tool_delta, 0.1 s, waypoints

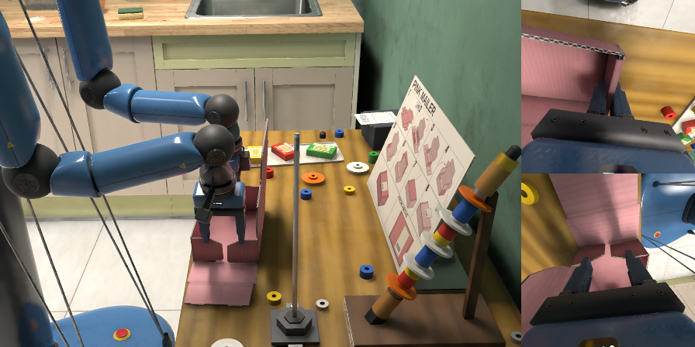R -85 680 1000, 2 98 17, -100 1 7, 60. L -71 716 1212, 10 99 4, 7 -5 100, 14. Base. Camera 753, -1 48 88, 100 2 0

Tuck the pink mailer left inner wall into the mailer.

R501500506500500500501 L500500503497501500496 B500500500
